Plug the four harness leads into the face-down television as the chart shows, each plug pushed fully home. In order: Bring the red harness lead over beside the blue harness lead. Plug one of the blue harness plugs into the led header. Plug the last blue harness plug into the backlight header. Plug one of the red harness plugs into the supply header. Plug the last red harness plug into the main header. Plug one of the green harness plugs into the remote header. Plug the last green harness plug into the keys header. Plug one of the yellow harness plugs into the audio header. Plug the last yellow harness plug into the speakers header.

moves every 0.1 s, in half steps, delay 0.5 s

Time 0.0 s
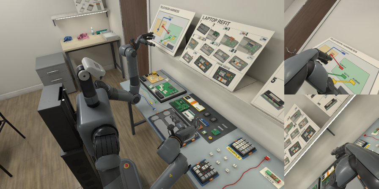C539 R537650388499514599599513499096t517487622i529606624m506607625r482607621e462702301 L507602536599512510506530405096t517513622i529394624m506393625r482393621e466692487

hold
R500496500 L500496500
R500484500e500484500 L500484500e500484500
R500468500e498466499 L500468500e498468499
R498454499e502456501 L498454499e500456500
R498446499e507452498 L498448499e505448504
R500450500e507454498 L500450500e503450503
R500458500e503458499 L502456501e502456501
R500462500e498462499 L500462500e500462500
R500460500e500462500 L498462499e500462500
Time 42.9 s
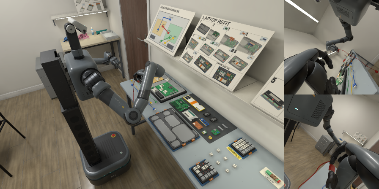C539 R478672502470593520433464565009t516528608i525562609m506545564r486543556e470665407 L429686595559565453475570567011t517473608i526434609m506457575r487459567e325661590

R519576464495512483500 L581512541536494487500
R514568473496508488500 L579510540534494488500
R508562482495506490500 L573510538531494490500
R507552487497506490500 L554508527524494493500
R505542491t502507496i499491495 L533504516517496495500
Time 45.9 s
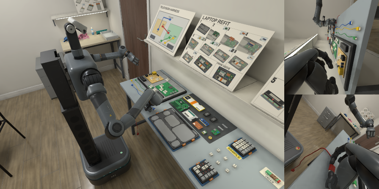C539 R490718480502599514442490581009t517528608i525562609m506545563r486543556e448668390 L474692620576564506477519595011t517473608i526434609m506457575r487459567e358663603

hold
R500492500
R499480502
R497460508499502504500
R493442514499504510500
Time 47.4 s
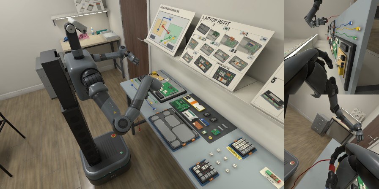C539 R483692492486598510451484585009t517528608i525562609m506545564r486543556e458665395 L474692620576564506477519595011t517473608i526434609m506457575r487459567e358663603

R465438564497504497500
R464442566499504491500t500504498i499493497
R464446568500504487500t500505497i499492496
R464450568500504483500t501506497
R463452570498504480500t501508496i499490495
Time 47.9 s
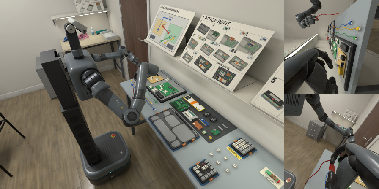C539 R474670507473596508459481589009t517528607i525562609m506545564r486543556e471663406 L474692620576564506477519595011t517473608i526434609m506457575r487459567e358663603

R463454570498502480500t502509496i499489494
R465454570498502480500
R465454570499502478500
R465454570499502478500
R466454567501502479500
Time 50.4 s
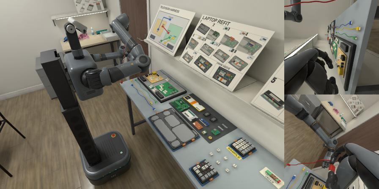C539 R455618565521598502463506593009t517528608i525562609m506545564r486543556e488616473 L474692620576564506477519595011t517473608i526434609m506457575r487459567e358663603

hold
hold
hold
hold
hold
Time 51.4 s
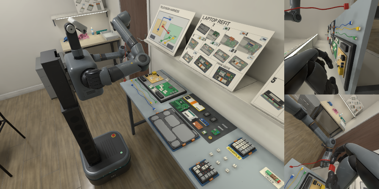C539 R457615566521598502463506593009t517528608i525562609m506545564r486543556e487614474 L474692620576564506477519595011t517473608i526434609m506457575r487459567e358663603

hold
hold
hold
hold
hold
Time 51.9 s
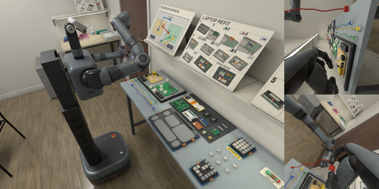C539 R457615566521598502463506593009t517528608i525562609m506545564r486543556e487614474 L474692620576564506477519595011t517473608i526434609m506457575r487459567e358663603

hold
hold
hold
hold
hold
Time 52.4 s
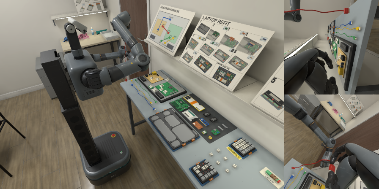C539 R457615566521598502463506593009t517528608i525562609m506545564r486543556e487614474 L474692620576564506477519595011t517473608i526434609m506457575r487459567e358663603

hold
hold
hold
hold
hold
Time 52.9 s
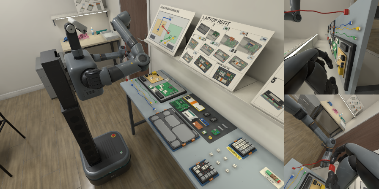C539 R457615566521598502463506593009t517528608i525562609m506545564r486543556e487614474 L474692620576564506477519595011t517473608i526434609m506457575r487459567e358663603

hold
hold
hold
hold
hold
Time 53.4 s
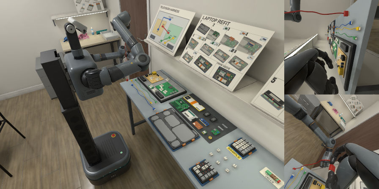C539 R457615566521598502463506593009t517528608i525562609m506545564r486543556e487614474 L474692620576564506477519595011t517473608i526434609m506457575r487459567e358663603

hold
hold
hold
hold
hold
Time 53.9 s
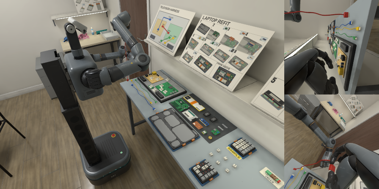C539 R457615566521598502463506593009t517528608i525562609m506545564r486543556e487614474 L474692620576564506477519595011t517473608i526434609m506457575r487459567e358663603

hold
hold
hold
hold
hold
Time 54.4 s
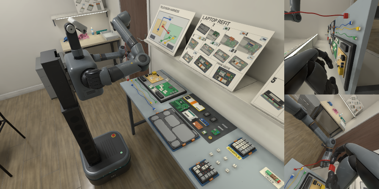C539 R457615566521598502463506593009t517528608i525562609m506545564r486543556e487614474 L474692620576564506477519595011t517473608i526434609m506457575r487459567e358663603

hold
hold
hold
hold
R498502499
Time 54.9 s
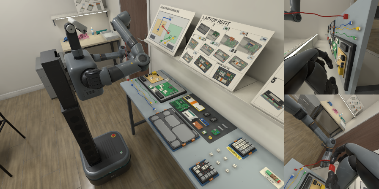C539 R457615566521598502463506593009t517528608i525562609m506545564r486543556e487614474 L474692620576564506477519595011t517473608i526434609m506457575r487459567e358663603

R496504501
R491510501
R489514500
R489516500
R489516500
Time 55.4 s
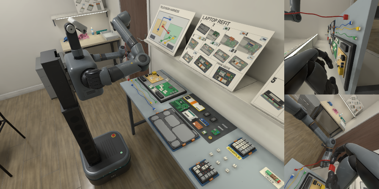C539 R457615566521598502463506593009t517528608i525562609m506545564r486543556e487614474 L474692620576564506477519595011t517473608i526434609m506457575r487459567e358663603

R487518502
R487518502
R487518500
R487518500
R487516502
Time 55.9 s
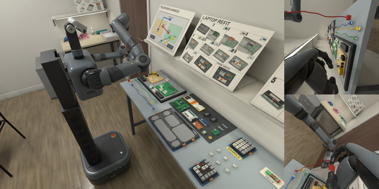C539 R454619566521598502463506593009t517528608i525562609m506545564r486543556e487616474 L474692620576564506477519595011t517473608i526434609m506457575r487459567e358663603

R490516499
R502518484502496501500
R516520467503494499500
R529522453503494499500
R534522446504492499500 L501498498
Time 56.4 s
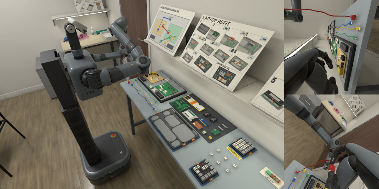C539 R451624566521598502463506593009t517528608i525562609m506545564r486543556e488618475 L474692620576564506477519595011t517473608i526434609m506457575r487459567e358663603

R536528440504494506500t501503498
R537536437502496511500
R541544432500498517500t501504497i500494497
R540552429500498523500t501505497i499493497
R540554429500500525500t501507496i499492496
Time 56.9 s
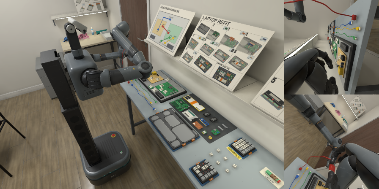C539 R454629559522597505459504591009t517528608i525562609m506545564r486543556e490624468 L474692620576564506477519595011t517473608i526434609m506457575r487459567e358664603

R540554427498500525500t501508496i499491495
R538556428498500525500t501509495i499489494
R537558430498500525500
R537558430499500521500t502509496
R536560432501500515500
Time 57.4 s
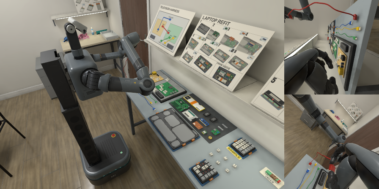C539 R464641541507599509456495590009t517528608i525562609m506545564r486543556e492640445 L474692620576564506477519595011t517473608i526434609m506457575r487459567e358663603

R534564433500500511500
R531564435500502506500
R531566437
R530568438499500497500
R527570440500502494500t502507496i499491496
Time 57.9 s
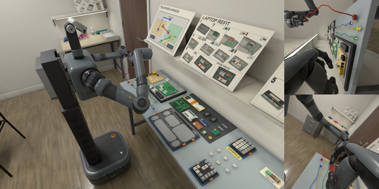C539 R474657521485599509458486590009t516528608i525562609m506545564r486543556e483654421 L474692620576564506477519595011t517473608i526434609m506457575r487459567e358663603

R525572441501502490500t502506496i499492496
R522574442501502485500t502502498i500496498m500500499
R521576446500502483500t502503498i500495498
R521574446500502481500
R522574448502502482500t501504497i500494497
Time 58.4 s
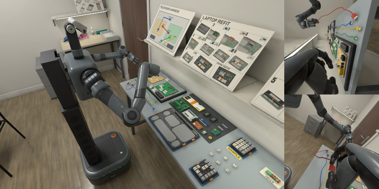C539 R482675503483598511460483590009t516528608i525562609m506545564r486543556e470660403 L474692620576564506477519595011t517473608i526434609m506457575r487459567e358663603

R518572453502500484500t501503498i500495498
R514568460500500487500
R509562469500502489500m500500501
R506556477501502492500
R503548484500500494500
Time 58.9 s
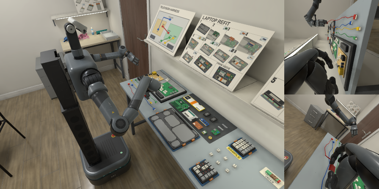C539 R490698487499599513459488591009t517528608i525562609m506545563r486543556e452662388 L474692620576564506477519595011t517473608i526434609m506457575r487459567e358663603

R501540490
R502526494
R501514498
hold
hold
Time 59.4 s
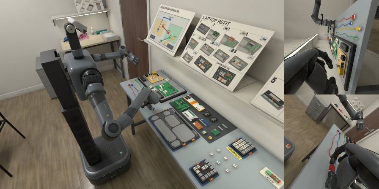C539 R493713479507599514459490591009t517528608i525562609m506545563r486543556e445664385 L474692620576564506477519595011t517473608i526434609m506457575r487459567e358663603

hold
hold
hold
Rt500501499i500498499 L494500511
Rt500501500i500499500 L488500523
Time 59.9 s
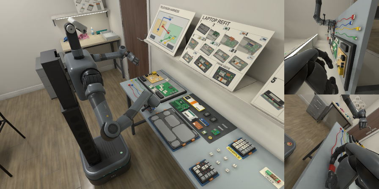C539 R493719478508599514459491591009t517528608i525562609m506545564r486543556e443665385 L474692620576564506477519595011t517473608i526434609m506457575r487459567e358663603

Rt500499500i500501500 L480498540499500502500
R500496500t500498500i500502500 L472498556499500504500
R500482500500502500500t500497500i500503500 L467500563
R500464500500504500500t500495500i500507500m500499503r500499502 L468500561501500498500e508496503
R497440503502514507500t500492500i501509500m500499507r500499505 L476500545
R497424508502524511500t500495500m500499507r500499505 L484500526503500499500
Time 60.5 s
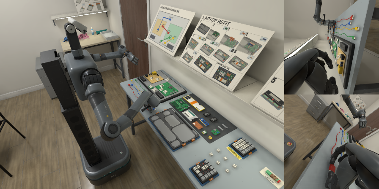C539 R493719478508599514459491591009t517528608i525562609m506545564r486543556e443665385 L472692623576565505477519595011t517473608i526434609m506457575r487459567e358663603

R495430520501528515500m500500506r500499505 L493500513
R490444535502530518500m500500504r500499505 L499500504
R491460550501530522500m500500503r500499504
R493472561500530525500m500500502r500499503
R494478566498528525500
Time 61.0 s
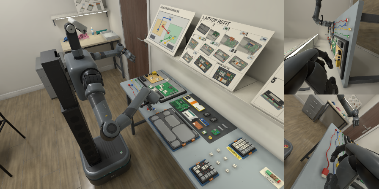C539 R493708478507599514467489594021t517520608i526571609m506544569r487542560e443663384 L465692637576565505477520595011t517473608i526434609m506457575r487459567e360661604

R494480566498526525500
R495482564498526525500
R495486564496528524500
R492488565496528524500
R488490566497530522500
